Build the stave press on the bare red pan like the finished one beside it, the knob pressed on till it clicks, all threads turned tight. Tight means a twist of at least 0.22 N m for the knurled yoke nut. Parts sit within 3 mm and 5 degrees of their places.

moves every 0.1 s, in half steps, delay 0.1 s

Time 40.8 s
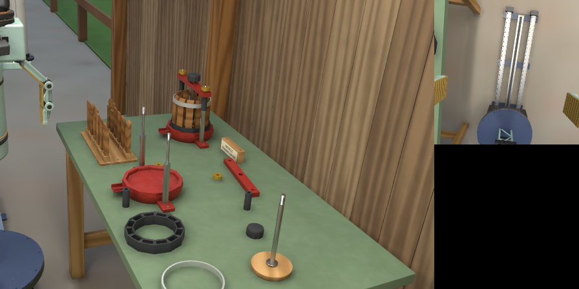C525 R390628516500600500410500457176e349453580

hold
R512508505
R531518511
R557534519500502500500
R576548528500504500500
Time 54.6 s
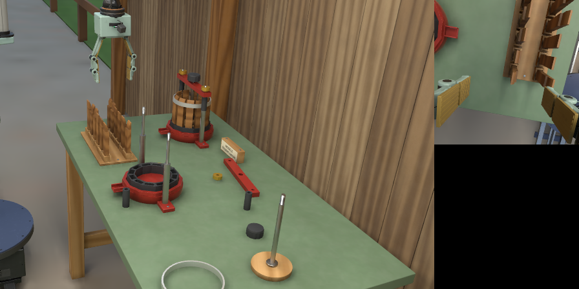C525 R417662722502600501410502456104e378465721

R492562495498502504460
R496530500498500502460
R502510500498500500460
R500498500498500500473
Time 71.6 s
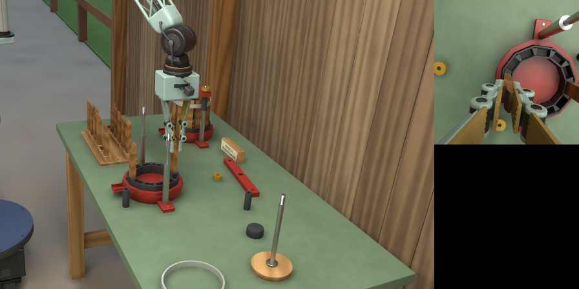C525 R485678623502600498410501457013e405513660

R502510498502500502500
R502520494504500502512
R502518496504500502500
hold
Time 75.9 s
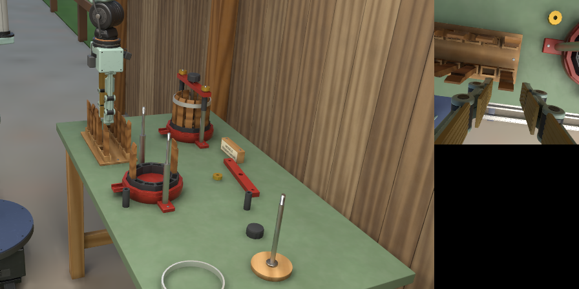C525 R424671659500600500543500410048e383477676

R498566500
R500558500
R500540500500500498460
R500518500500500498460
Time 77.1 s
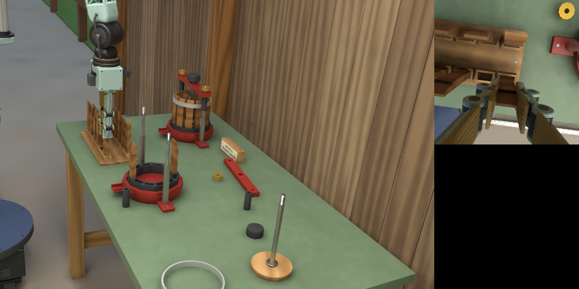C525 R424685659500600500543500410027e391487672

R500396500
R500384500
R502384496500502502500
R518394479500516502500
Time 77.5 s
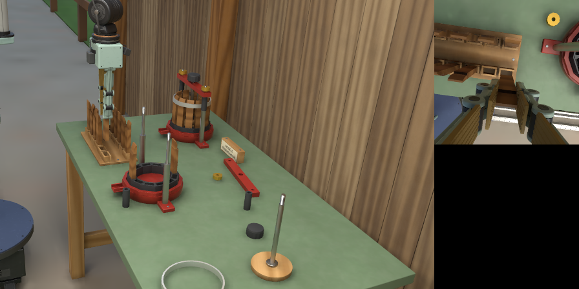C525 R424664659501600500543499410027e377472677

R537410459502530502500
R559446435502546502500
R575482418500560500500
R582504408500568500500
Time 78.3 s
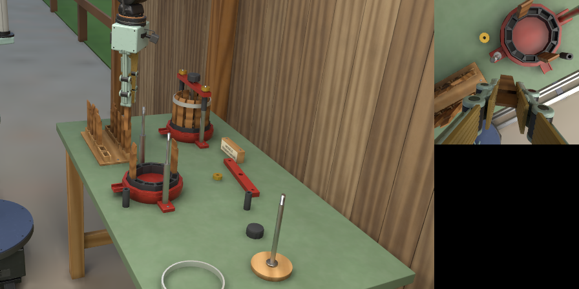C525 R448645632498600502474501403027e377475667

R582510408496568498500
R582510408496568496500
R579514410496566496500
R571538421496558496500
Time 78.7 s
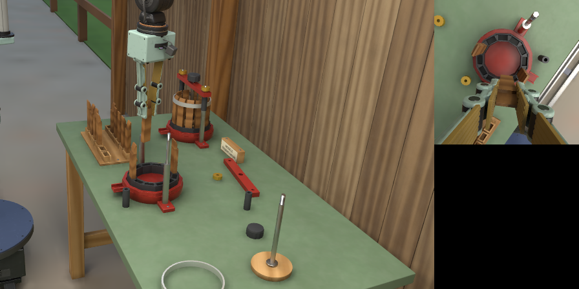C525 R467646610498600502426499433027e388494654

R559570435494548496500
R535596459494530496500
R513602483
R502586496496502494500
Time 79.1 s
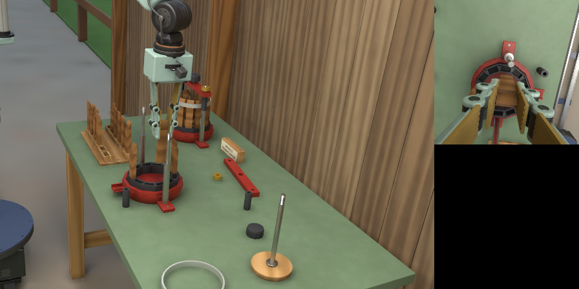C525 R477659599497600502410498457027e395508648

R500560500
R500530500
hold
hold
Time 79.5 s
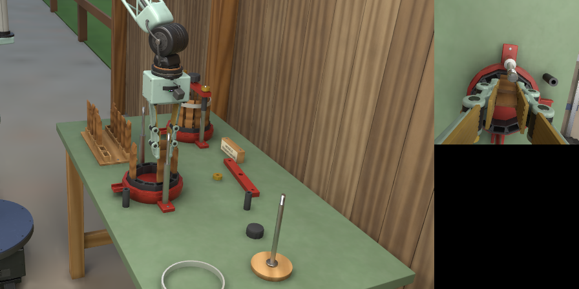C525 R478673599500600500410500457027e398515646

hold
R498502500
R496504500502500496500
R494506498505500492500
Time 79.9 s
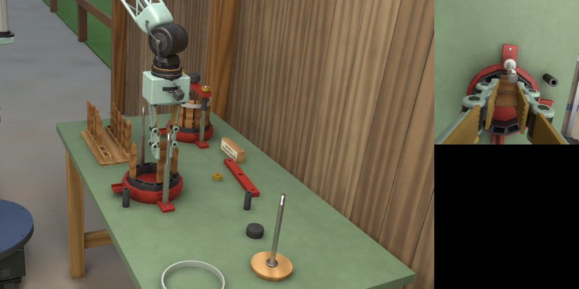C525 R477673599500600500410500457027e398515646

R492508495505500490500
R496510498
R498508500
R498506498
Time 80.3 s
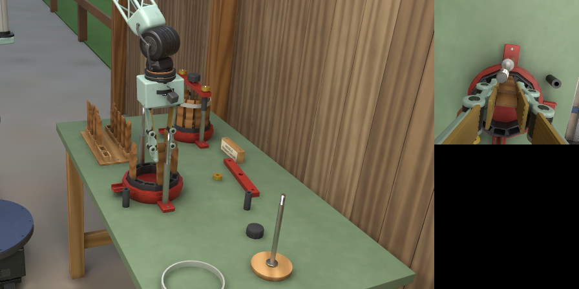C525 R476675598505600503410506457027e396514643

hold
R496504498
R496504498
R498508500
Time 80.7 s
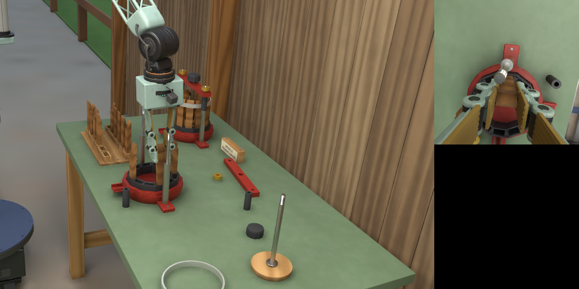C525 R476675598506600503410507457027e395513643

R502512500498500506500
R504516502497500508500
R508516503498500506500
R504506502496500504500
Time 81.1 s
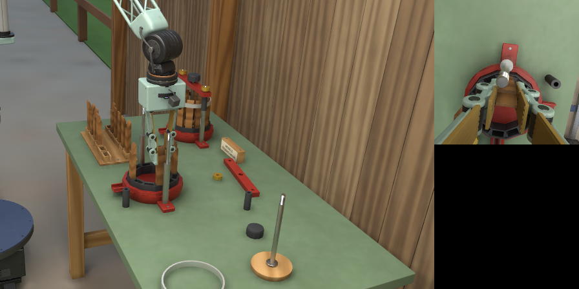C525 R476678598502600502410502457027e398517644

R502500502
hold
hold
R502500500
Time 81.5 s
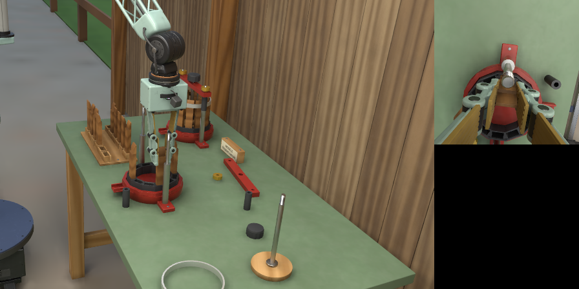C525 R477678598501600500409501458027e398517644

R504510502500500502500
R506520502498500504512
R506518502498500504500
hold
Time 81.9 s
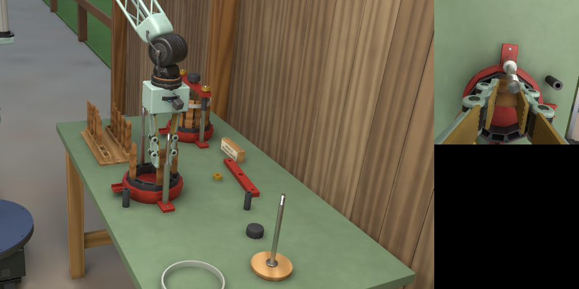C525 R478681599499600500409499458027e401520645

hold
hold
hold
R498494500
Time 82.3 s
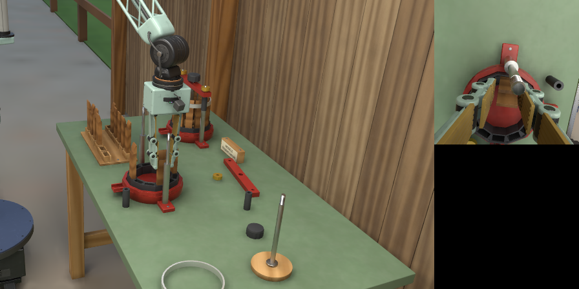C525 R478680599499600499409499458039e401520645

R500474500
R500446500
R500414500
R498392502
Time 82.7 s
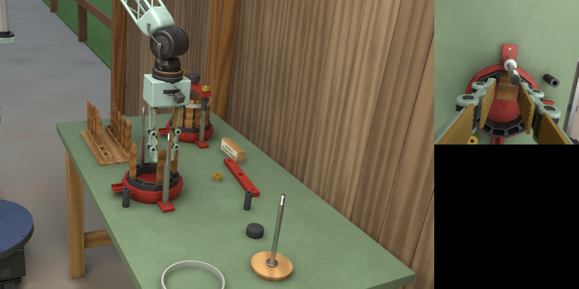C525 R478673599499600499409499458039e399516646

R485384511
R468394524502500502495
R440430547
R416470565
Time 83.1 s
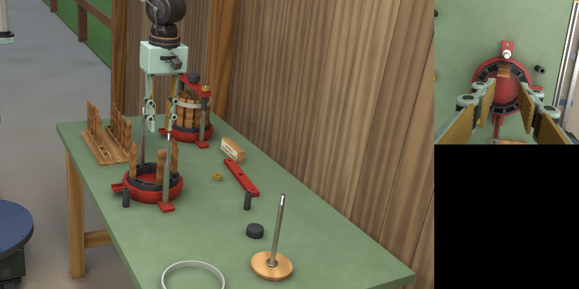C525 R471648604500600499409500458035e388495653

R404496576502500502500
R403504580
R407506587
R414506591
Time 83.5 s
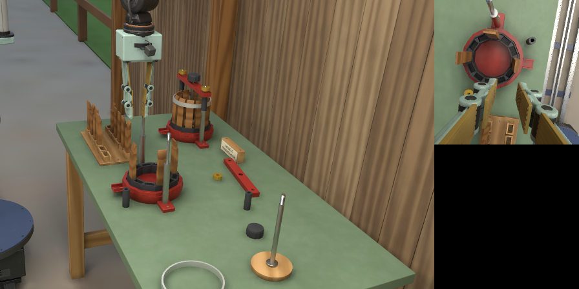C525 R450649621501600498409501458034e378479662

R420506598
R426508602
R433508607504498504500
R439506609
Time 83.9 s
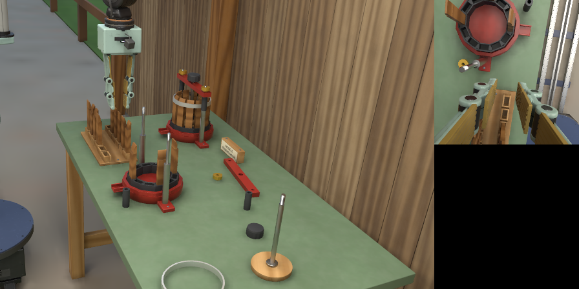C525 R436650640501600498409500457034e373471670

R441506612
R441508612
R441508612
R441508612504500502500
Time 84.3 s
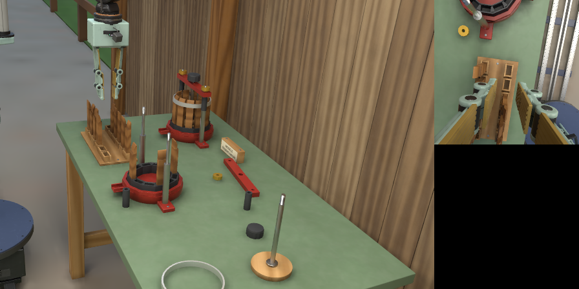C525 R423651663501600498410500457034e369464683

R441514612
R443524606
R455554583
R470582554
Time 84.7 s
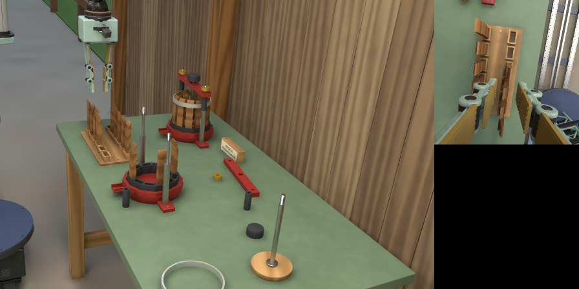C525 R410657688501600498410500457034e371461698

R484582527
R495560510
R498530502
hold
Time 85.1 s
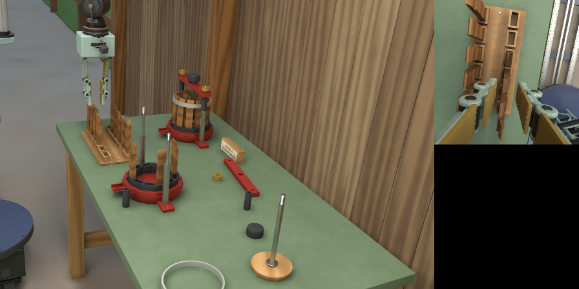C525 R408670691500600499410500457034e382470697

hold
hold
R500520500
R500538500
